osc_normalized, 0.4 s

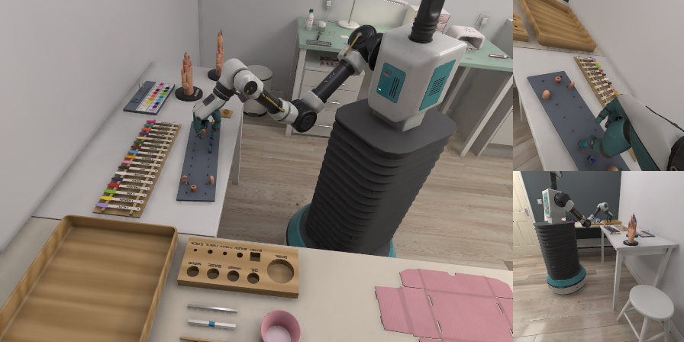R 626 -249 880, 0 0 -100, 100 -8 0, 14, tips 15 26 124, 15 67 125, 6 44 74, -10 40 66, -21 39 60. Base. Camera 996 559 1516, -44 -60 -66, -85 53 8

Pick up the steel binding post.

[-0.002, -0.001, 0.097, 0.000, 0.000, 0.000, 0.70, 0.000, 0.000, 0.000, 0.000, 0.000, 0.000, 0.000, 0.000, 0.000, 0.000, 0.000, 0.000, 0.000, 0.000, 0.000, 0.000, 0.000, 0.000]
